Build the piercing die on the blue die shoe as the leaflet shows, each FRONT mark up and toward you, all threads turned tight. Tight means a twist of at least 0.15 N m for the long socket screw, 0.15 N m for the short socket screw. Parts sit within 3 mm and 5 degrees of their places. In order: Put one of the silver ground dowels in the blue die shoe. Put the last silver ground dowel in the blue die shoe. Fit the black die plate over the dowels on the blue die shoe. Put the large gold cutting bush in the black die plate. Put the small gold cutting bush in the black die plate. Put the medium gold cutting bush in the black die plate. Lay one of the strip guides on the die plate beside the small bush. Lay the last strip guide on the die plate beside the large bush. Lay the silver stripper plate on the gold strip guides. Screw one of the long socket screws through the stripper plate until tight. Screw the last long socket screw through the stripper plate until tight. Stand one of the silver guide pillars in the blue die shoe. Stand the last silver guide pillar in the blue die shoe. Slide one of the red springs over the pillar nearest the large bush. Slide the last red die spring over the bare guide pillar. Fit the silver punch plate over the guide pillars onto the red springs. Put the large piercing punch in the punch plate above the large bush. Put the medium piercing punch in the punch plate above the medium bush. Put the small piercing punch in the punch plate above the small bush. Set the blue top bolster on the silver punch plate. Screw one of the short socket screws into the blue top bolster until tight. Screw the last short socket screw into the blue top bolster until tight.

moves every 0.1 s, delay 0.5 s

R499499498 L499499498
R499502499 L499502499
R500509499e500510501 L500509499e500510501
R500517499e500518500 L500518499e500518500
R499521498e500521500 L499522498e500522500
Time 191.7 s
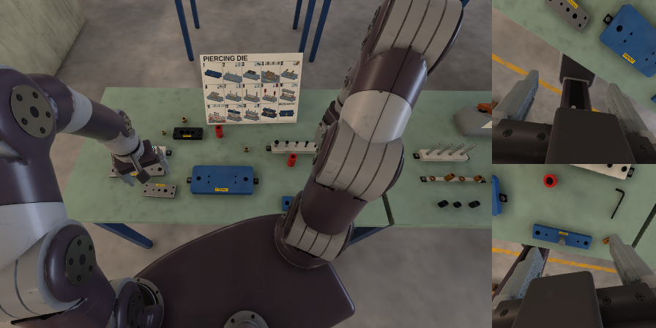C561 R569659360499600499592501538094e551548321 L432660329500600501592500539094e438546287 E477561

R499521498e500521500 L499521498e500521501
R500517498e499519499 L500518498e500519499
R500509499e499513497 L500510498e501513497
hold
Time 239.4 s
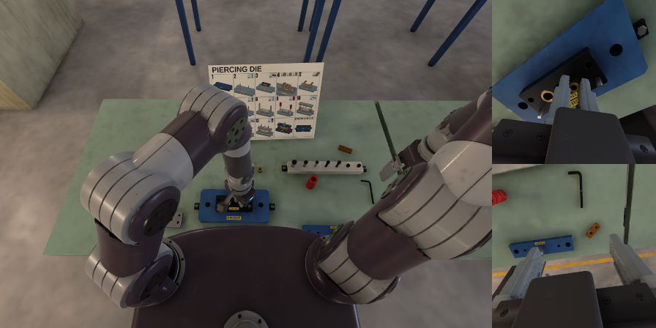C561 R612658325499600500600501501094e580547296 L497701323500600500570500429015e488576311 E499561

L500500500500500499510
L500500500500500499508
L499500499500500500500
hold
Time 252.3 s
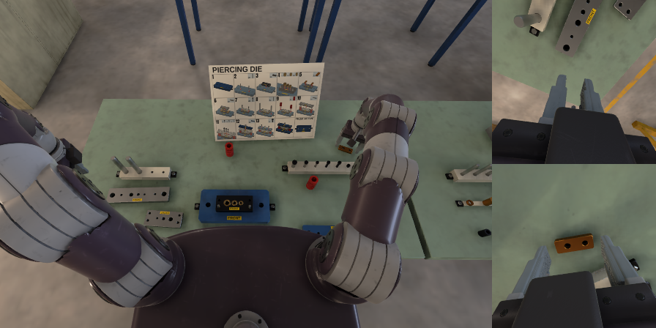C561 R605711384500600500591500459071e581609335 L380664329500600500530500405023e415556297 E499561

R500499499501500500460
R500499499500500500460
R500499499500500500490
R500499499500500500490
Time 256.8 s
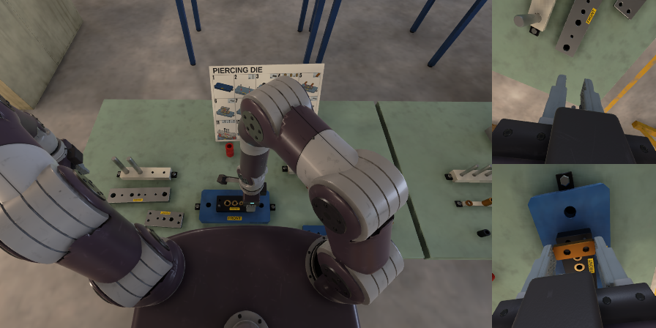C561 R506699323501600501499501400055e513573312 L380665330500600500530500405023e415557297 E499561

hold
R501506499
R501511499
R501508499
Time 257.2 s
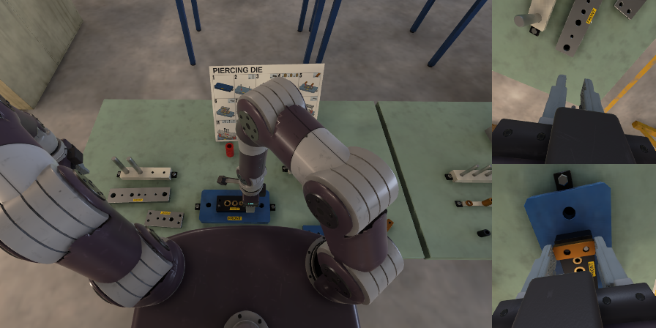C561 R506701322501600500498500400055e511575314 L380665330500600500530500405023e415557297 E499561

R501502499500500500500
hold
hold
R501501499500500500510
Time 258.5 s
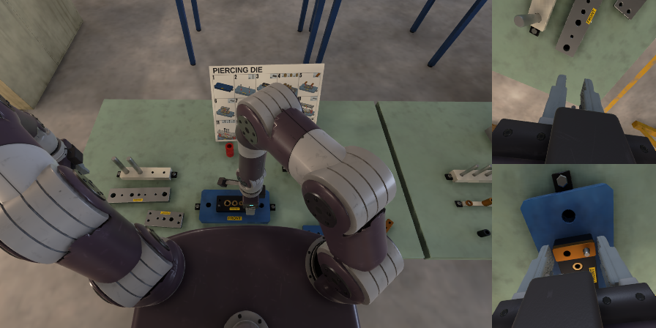C561 R506704322501600499499499400062e511578314 L380665330500600500530500405023e415557297 E499561

R501487499
hold
hold
hold
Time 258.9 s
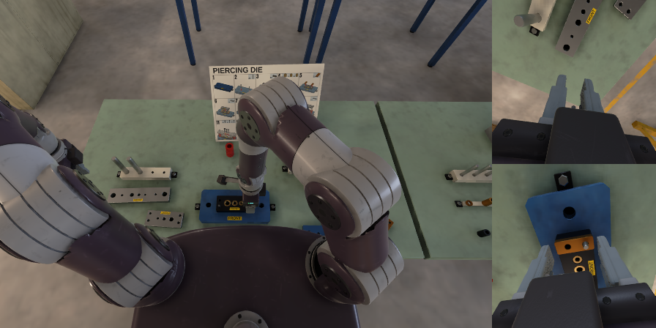C561 R506699323501600499498500400062e512574313 L380665330500600500530500405023e415557297 E499561

B499500500
B490500500
B475501500
B462502500
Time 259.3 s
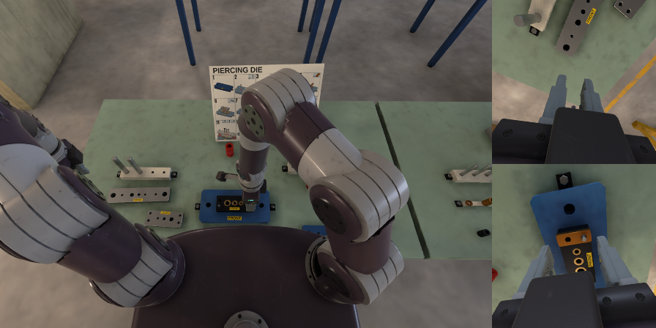C561 R506695323501600499498499400062e513569312 L380665330500600500530500405023e415557298 E499561

B455502500
B455502499
B465502499
B480501500
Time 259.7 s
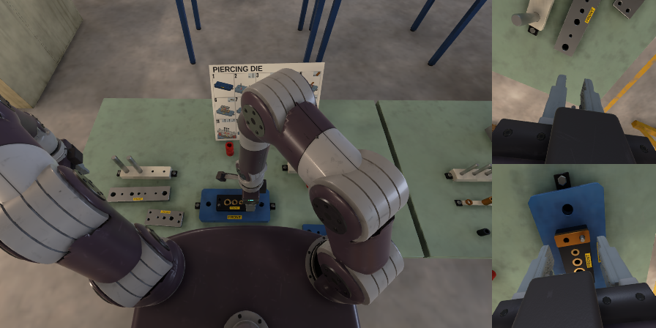C561 R506695321501600499498499400062e513569310 L380665328500600499530499405023e415557296 E499561

R501502507
hold
hold
hold
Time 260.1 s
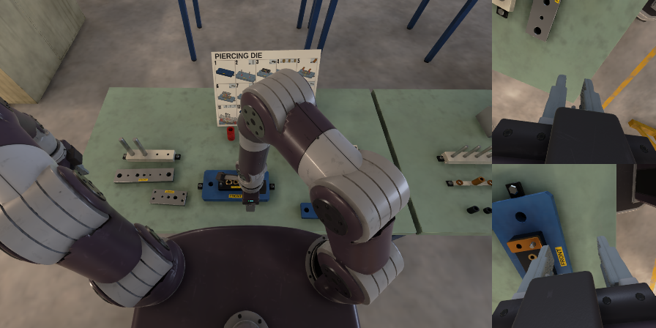C561 R506694324501600500499500400062e513569316 L380664330500600500530500405023e415556302 E499561

hold
hold
hold
hold
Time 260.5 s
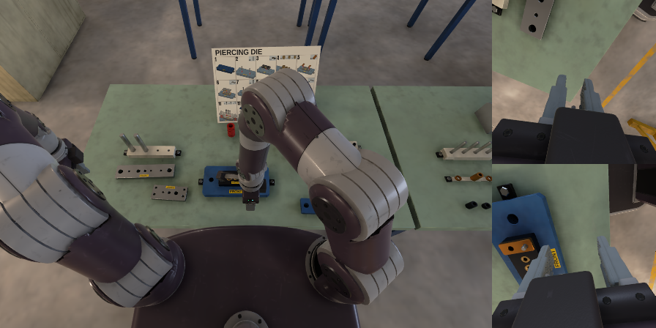C561 R506695322501600499498499400062e513569311 L380665330500600499530499405023e415557297 E499561

R512500513500501500509
R524499525500503500500
R537499528500504500500
R547499527500504500500
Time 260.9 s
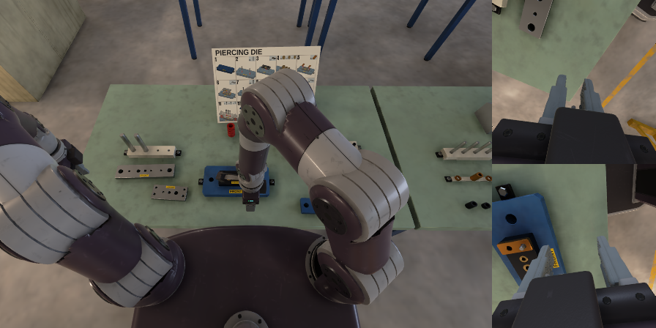C561 R506694323501600499499499400062e513569312 L380665330500600500530500405023e415557298 E499561

R553499524501503500500
R557499518501503499500
R560500511500503499500
R560500506500503499500
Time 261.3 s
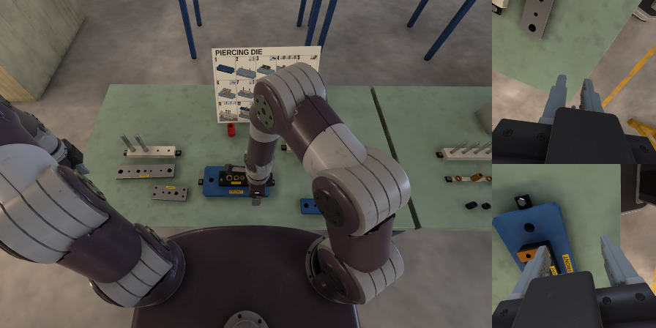C561 R513695330501600499496499400071e518569315 L380665330500600500530500405023e416557297 E499561

R561500502501503499500
R561500497501503499500
R561501492500503499500
R560501488500503499500
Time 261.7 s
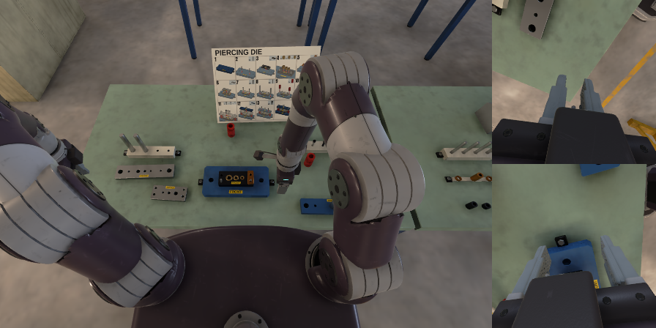C561 R536695339500600499491499400071e535569323 L380665330500600500530500405023e415557297 E499561

R558501483500503499500
R557502480500504499500
R557504480500505499500
R558505482500507499500
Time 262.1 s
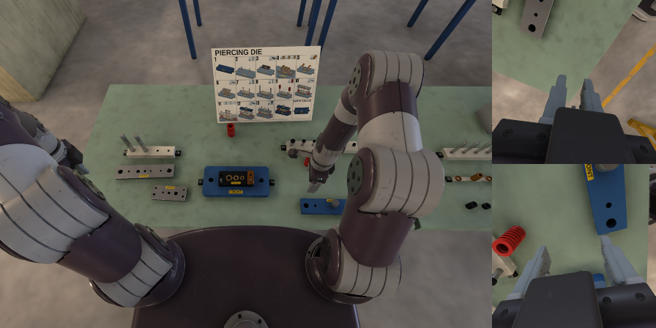C561 R562695339500600500486500401071e556570325 L380665330500600500530500405023e415557297 E499561

R558507489500514499500
R559508497500522499500
R558511500500529500500
R554515501500532500500
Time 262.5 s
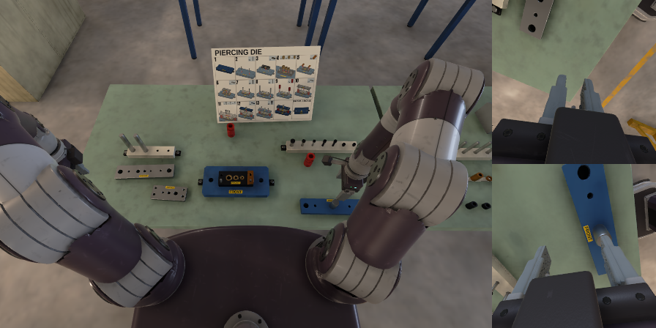C561 R590697331500600500480500402071e581572318 L380665330500600500530500405023e415557297 E499561

R540518501500525499500
R524518499500516499500
R511511499500508499500
hold
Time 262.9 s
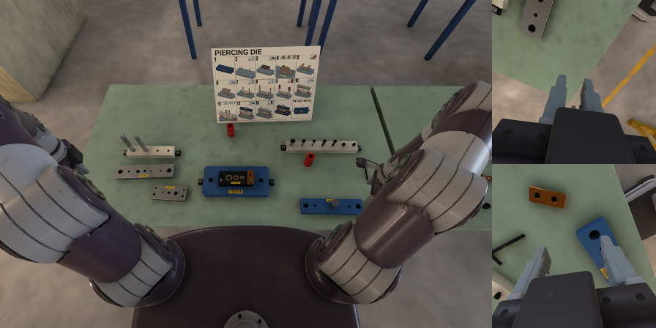C561 R611700329500600500456500410071e593576313 L380665330500600500530500405023e414557298 E499561

hold
hold
hold
hold
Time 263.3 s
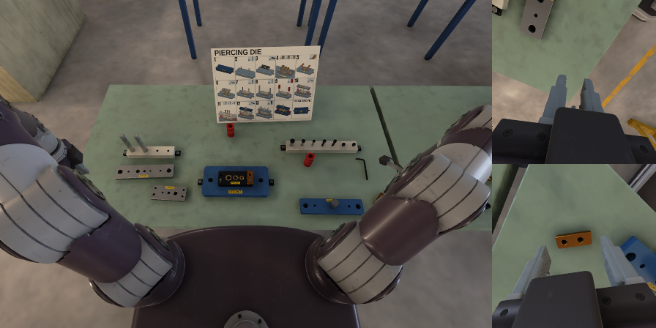C561 R626708329499600500429499429071e603587310 L380665330500600500530500405023e414557297 E499561

R499499499
R498499499
hold
hold
hold
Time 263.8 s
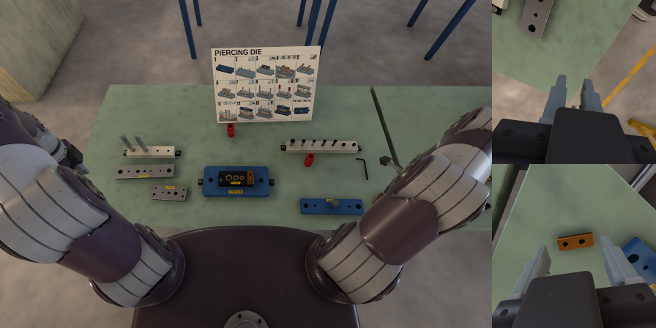C561 R627708329500600500429500430071e604588311 L380665330500600500530500405023e414557297 E499561

R499507500
R498514501
R499515500
R499513499
R500507499
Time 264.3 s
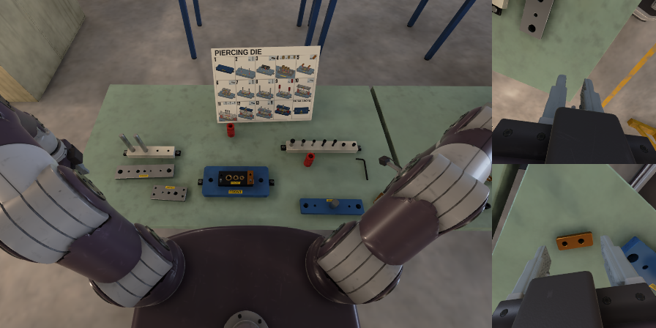C561 R626708329500600500429500430071e603588311 L380665330500600500530500405023e415557297 E499561

hold
hold
R500499499500501499460
R500499499500501499460
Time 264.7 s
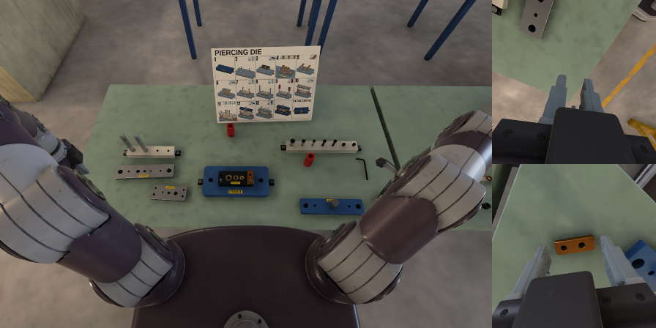C561 R626713329499600500429499430071e604592312 L380665330500600500530500405023e414557297 E499561

R499499499500500500460
R500499499500500500490
R500499499500500500490
R500499499500500500490
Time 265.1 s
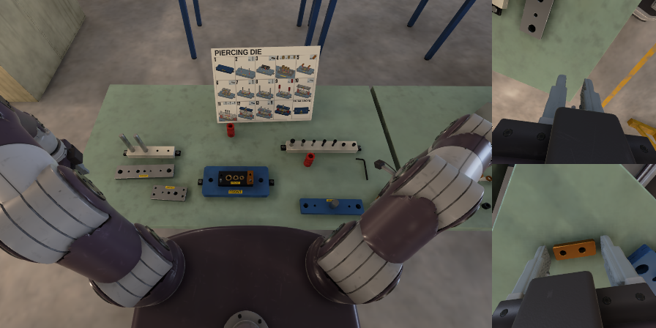C561 R626715329500600500429500430071e604594312 L380665330500600500530500405023e414557297 E499561

hold
hold
hold
hold
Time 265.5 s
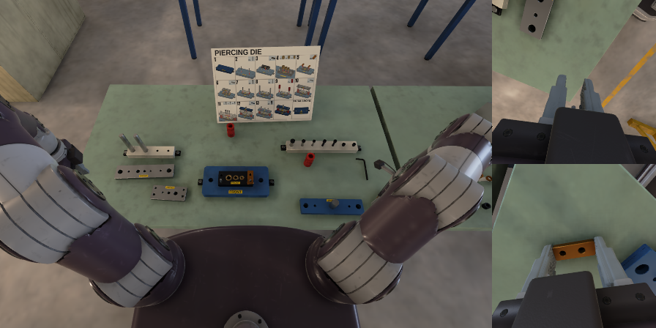C561 R626715329500600499428500430055e604594312 L380665330500600500530500405023e414557297 E499561

R496487500500497500500
R490475501500492500500
R477471503500478500500
R463474505500464501500
R455478510500457501500
R451482515499455501500
R449486519499455501500
R448488522500456501500
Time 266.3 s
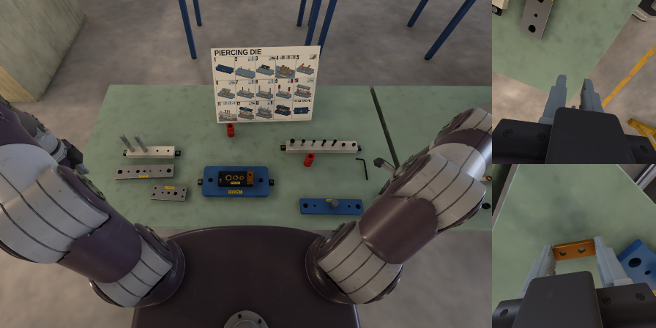C561 R624710330501600500433500426055e602589312 L380665330500600500530500405023e414557297 E499561

R447491521500459501500 L500499498
R446492520500461501500
R445493518500462501500
R443494515500463501500
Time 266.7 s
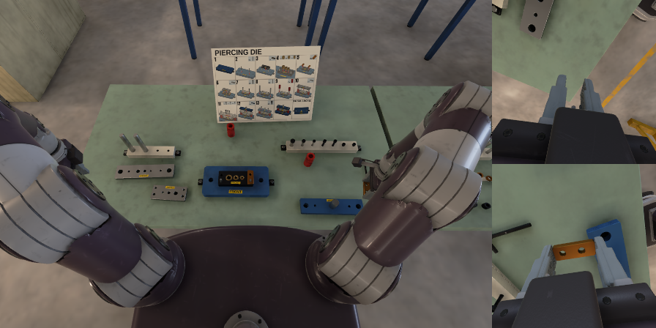C561 R606701335501600500487500401055e590578317 L380665330500600500530500405023e415557298 E499561

R442495510500464501500
R443496506500465501500
R441496503500465501500
R442497499500465501500
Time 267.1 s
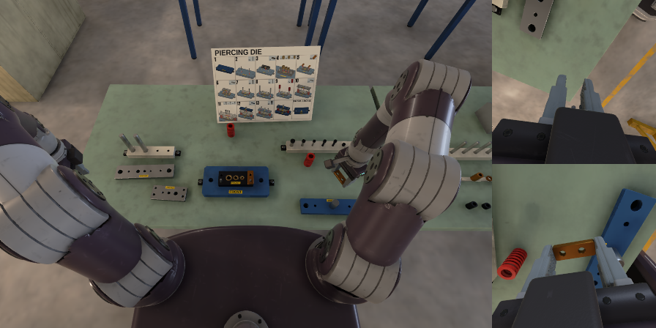C561 R583696344501600500549499413055e573573324 L380665329500600500530500405023e415557297 E499561

R442497494500464501500
R442498491500463501500
R443498488499461501500
R444499487499459501500
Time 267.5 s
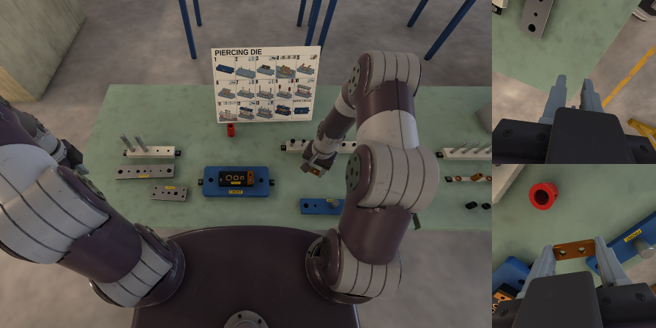C561 R558694350501600500588499452055e554571327 L380665329500600500530500405023e415557297 E499561

R443499490500457501500
R442500495500455501500
R443501500499455501500
R444502504500455501500
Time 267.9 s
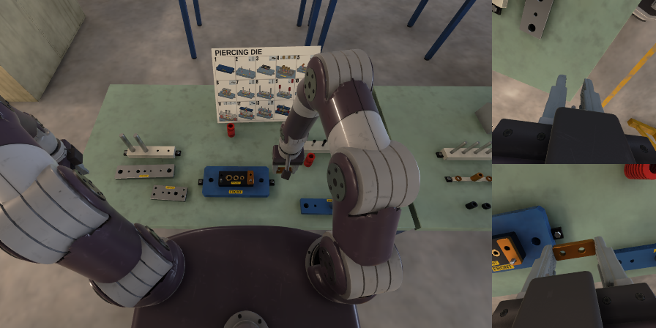C561 R532693348501600500600499506055e535570325 L380665329500600500530500405023e415557297 E499561

R448504504500455501500
R454505504500457501500
R468508503500469501500
R481511501500482501500
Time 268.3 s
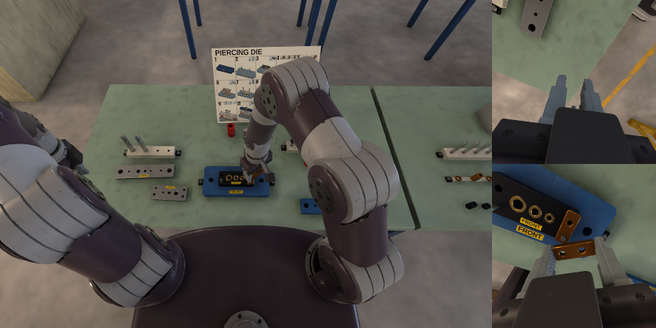C561 R504693345501600500570499572055e515573320 L380665330500600500530500405023e415557297 E499561

R491507500500492501500
hold
hold
R501499499
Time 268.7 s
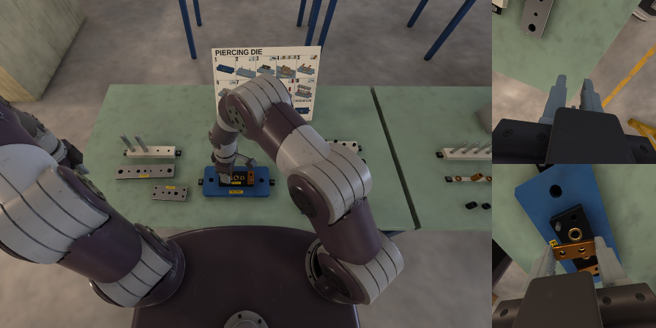C561 R485695347501600500518500598055e506578318 L380665329500600500530500405023e416556297 E499561

hold
hold
hold
R502499499
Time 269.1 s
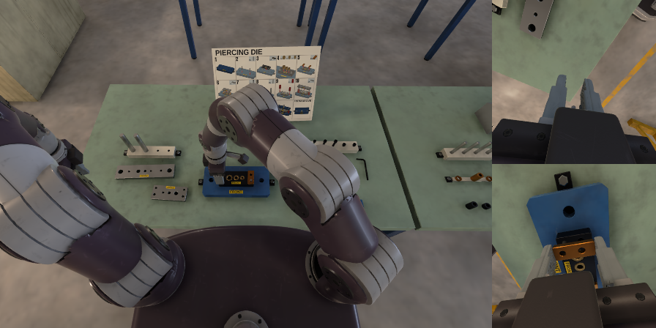C561 R480699348501600499501501600055e503582318 L381665329500600500530500405023e416556297 E499561

hold
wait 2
R501502499500500501500
R501505500
R502505500
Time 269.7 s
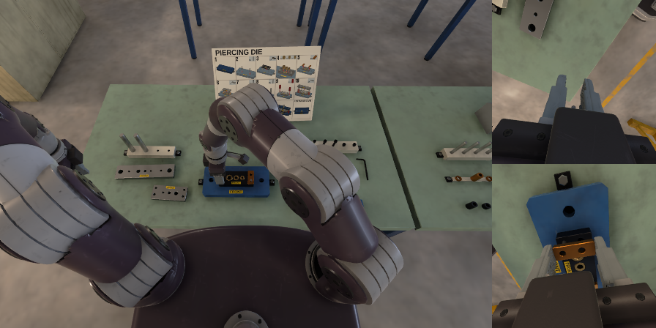C561 R480699348500600499501500600055e503582318 L380665329500600500530500405023e415556297 E499561

R501504499
hold
hold
hold
R501505499
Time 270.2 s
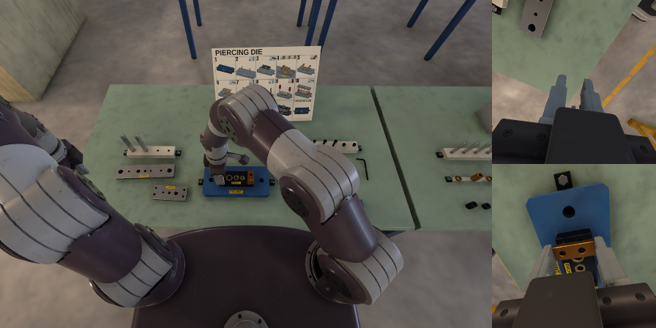C561 R480700348500600499501501600055e503584319 L380665329500600500530500405023e415556297 E499561

R501511499
R501508499
R501502499500500501500
hold
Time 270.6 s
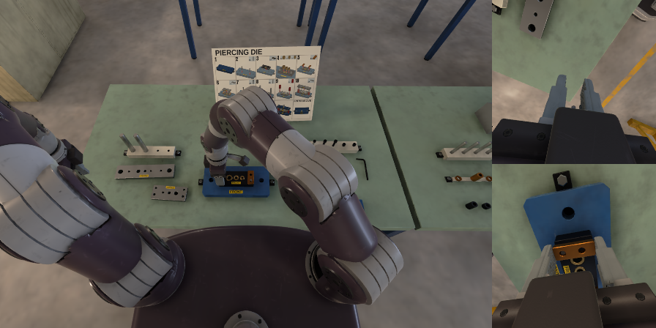C561 R480701348500600499501501600055e502585319 L380665329500600500530500405023e415556297 E499561

hold
R501501499500500500510
R501501499500500500507
hold
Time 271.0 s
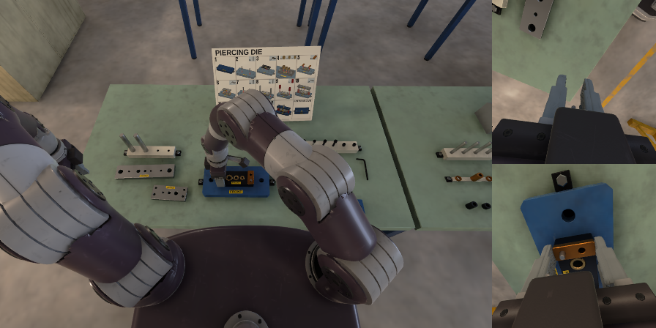C561 R480704348500600499501501600056e502587320 L380665329500600500530500405023e415556297 E499561

hold
hold
hold
R502487499 L516502501500504500540
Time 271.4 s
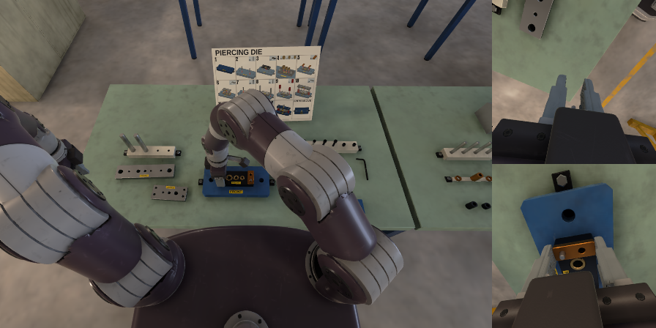C561 R480704348500600499501501600066e502588320 L380665330500600500530500405023e415557297 E499561

R505474499500501500500 L531505504500507500540
R516463497500507500500 L542509506500509500529
R528458496500513500500 L550513507500510500500
R539461494500517500500 L551517507501510500500
R548466493499520499500 L550522507501510499500
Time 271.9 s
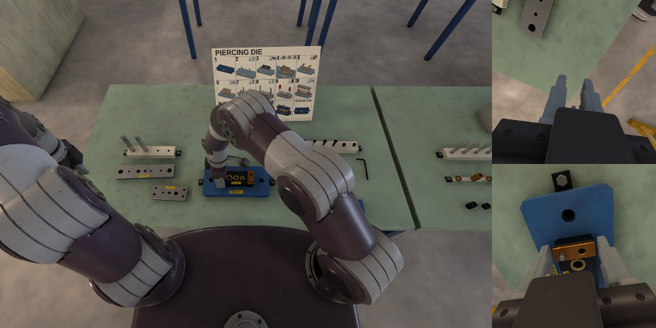C561 R480705348499600499501501600062e502587320 L380665329500600500530500405023e415556297 E499561

R553473493499521499500 L547527507500510499500
R555477492499521499500 L544531507501509499500
R558481492499521499500 L540537505501508499500
R559483491499520499500e535479496 L534541504501507500500
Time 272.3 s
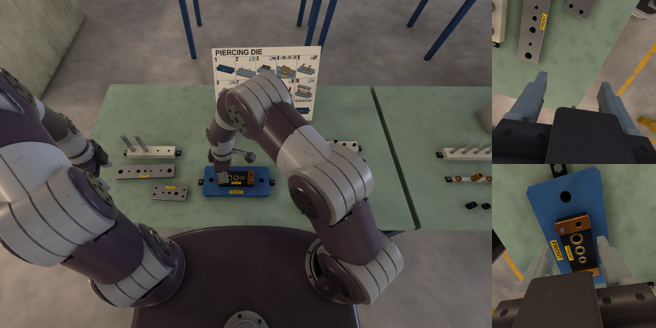C561 R488688347499600500515500599062e512569316 L401671333499600499516499401072e426556302 E499561

R558486491500520499500 L525543503501506500500
R559488492500521498500 L517542502501504499500
R559490491499520498500 L509533500501502499500
R559491491499520499500 L503522499
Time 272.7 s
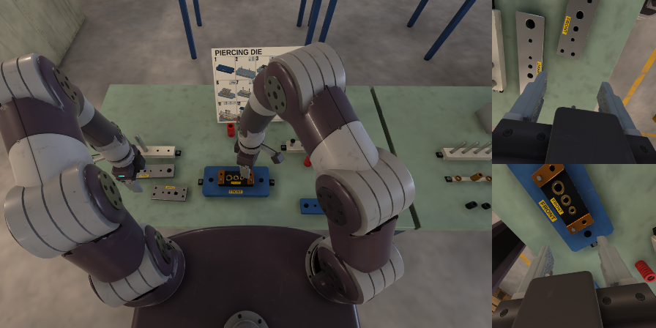C561 R508677344499600500542501591062e523559314 L418682336500600499503499400072e431561309 E499561

R560493491500521499500 L501511499
R561494491500521498500
R562495490499522498500
R562496491500522498500
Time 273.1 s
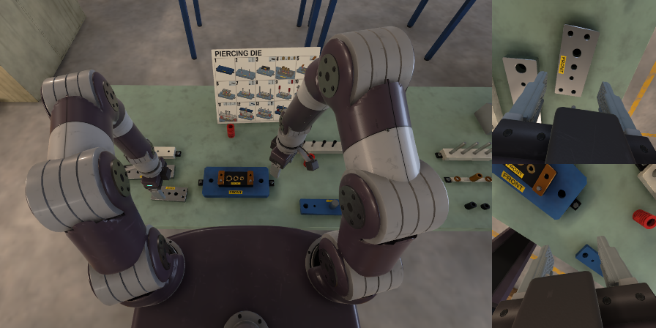C561 R533672341499600500568501573062e539552311 L429702337500600499494499400072e434577320 E499561

R560499491500522498500
R557502491499523499500
R546505493500520499500 L500500499
R534507494500516498500
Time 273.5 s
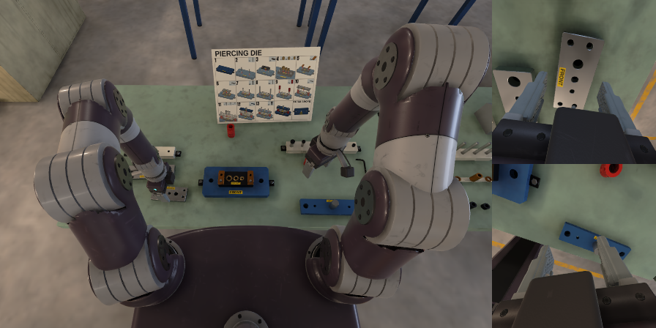C561 R559669337498600500587501549062e555549307 L430708337500600500493500400072e434583323 E499561

R519504496500509498500
R506501498
hold
hold
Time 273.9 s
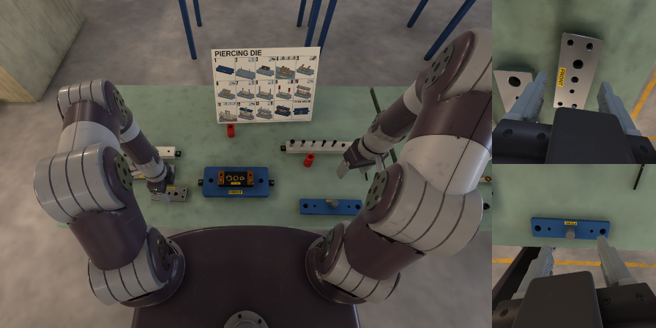C561 R585669333498600500599502517062e570550304 L430708338500600500493500400072e434583323 E499561

hold
hold
L498507499
L497515498
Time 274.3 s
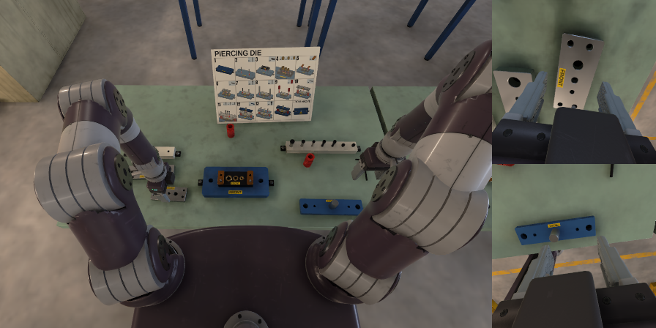C561 R594671332499600501600501501062e575552304 L430708337500600500493500400072e434583323 E499561

L498518498
L499515499
L499508500501501500500
hold
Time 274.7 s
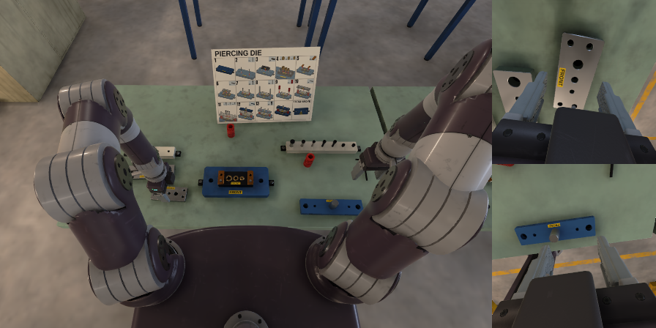C561 R594671332500600500600500502062e575552304 L430709338500600500493500400072e433584323 E499561

hold
L500499499500500500460
L500499499500500500460
L500500499500500500460
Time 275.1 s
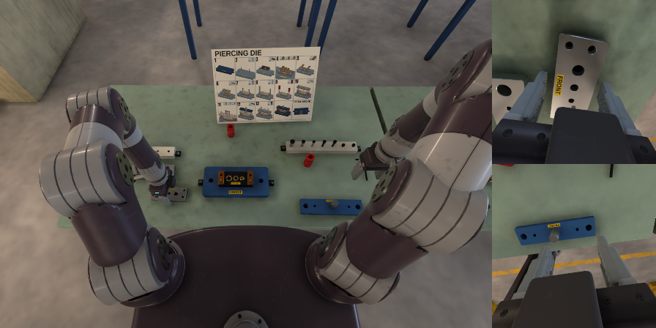C561 R594671332500600500600500502062e575552304 L429716337500600499493499400072e433590325 E499561

L500500500501500500490
L500500500500500500490
L500500500500500500490
hold
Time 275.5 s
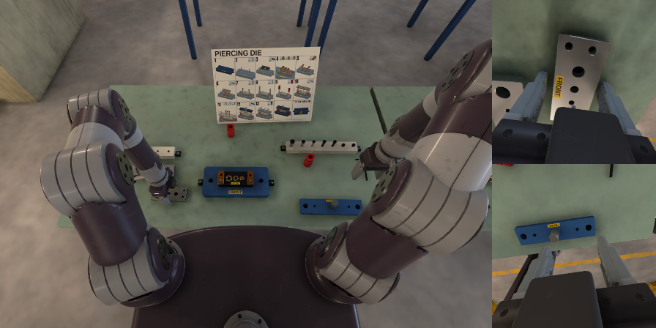C561 R594671332500600500600500502062e575552304 L429716337500600500492500400072e432590325 E499561

R500499499
hold
hold
hold
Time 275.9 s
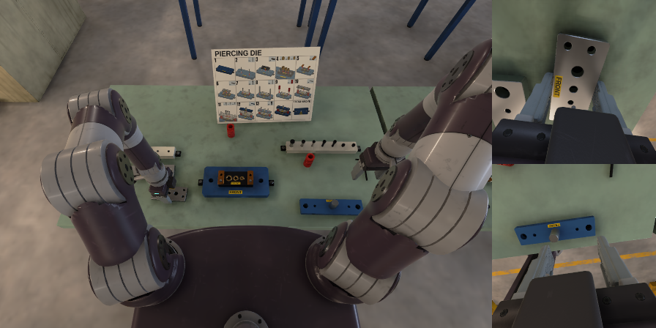C561 R594671332500600500600500502062e575552305 L429716337500600500492500400056e432590325 E499561

hold
L500487504
L500475511500498500500
L504469528500489500500
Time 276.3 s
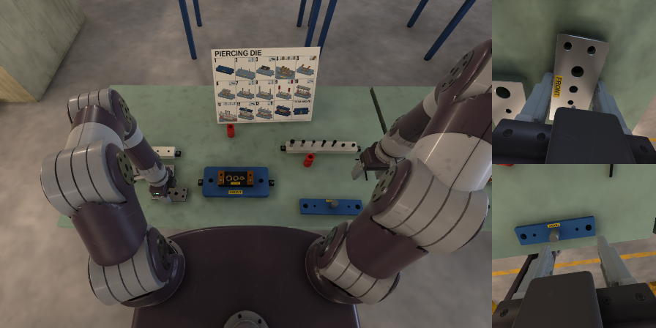C561 R594671332500600500600500502062e575552304 L429716337500600500492500400056e432590325 E499561

L510469539500479500500
L521472529501467501500
L531478510501458501500
L536482500500455500500
